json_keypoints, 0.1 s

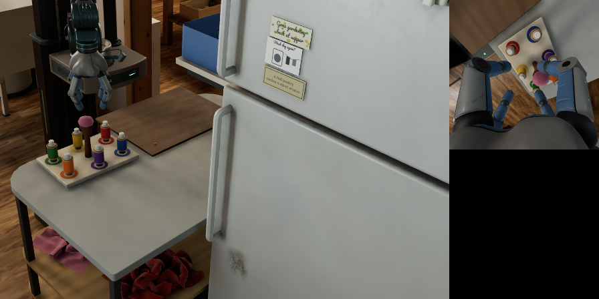R 508 -304 192, 1 0 -100, 24 -97 0, 73, tips 0 -46 157, 47 0 157, 0 46 158, -46 0 157. Camera 1808 -1103 988, -57 62 -54, 70 71 7
{"arm": {"points": [506.9, -303.4, 311.7, 496.3, -258.5, 191.5, 518.9, -349.1, 191.9], "thumb": [0.0, -46.3, 157.2], "index": [47.0, 0.0, 157.2], "middle": [0.0, 46.1, 157.8], "ring": [-46.2, 0.0, 157.3]}}

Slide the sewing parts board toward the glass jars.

{"arm": {"points": [476.2, -258.9, 309.2, 461.8, -216.0, 189.2, 490.9, -302.1, 189.3], "thumb": [0.0, -46.0, 157.2], "index": [45.1, 0.0, 157.3], "middle": [0.0, 45.3, 157.7], "ring": [-45.9, 0.0, 157.4]}}
